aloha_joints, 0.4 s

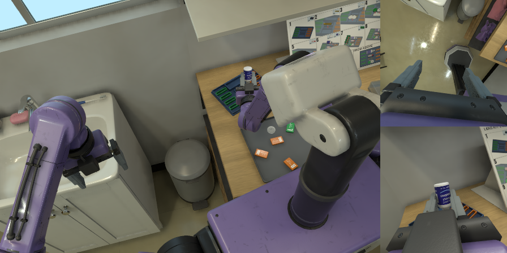R joints 108 -12 8 90 -111 -92 -167, 656 -223 928, 89 -45 -3, -45 -89 0, 31. L joints 159 80 60 120 9 -158 -67, 340 341 1205, 0 0 -100, 0 -100 0, 94. Torso joints 768. Base. Camera -71 197 1827, 56 -12 -82, -39 -91 -14
[2.767, 1.391, 1.049, 2.092, 0.159, -2.761, -1.165, 1.00, 1.885, -0.210, 0.140, 1.565, -1.930, -1.610, -2.921, 0.32, 0.768, 0.000, 0.000, 0.000]

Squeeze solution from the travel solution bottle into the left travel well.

[2.767, 1.391, 1.050, 2.092, 0.159, -2.761, -1.165, 1.00, 1.885, -0.210, 0.140, 1.565, -1.930, -1.611, -2.921, 0.01, 0.768, 0.000, 0.000, 0.000]
